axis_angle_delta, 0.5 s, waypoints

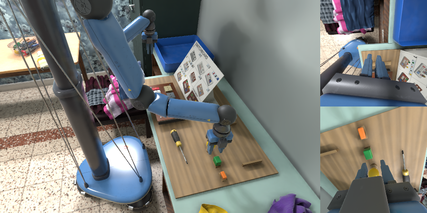R 476 -418 903, 0 0 -100, -100 8 0, 39. L 349 338 993, 0 0 -100, 97 -26 0, 13. Base. Camera 111 -872 1681, 18 70 -69, 97 -24 0

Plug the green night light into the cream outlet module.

right position: 1.4 -2.2 -2.5; rotation: -0.13 0.00 0.99 3.9
left position: 0.0 0.0 0.0
base: 0.0 0.0 0.0
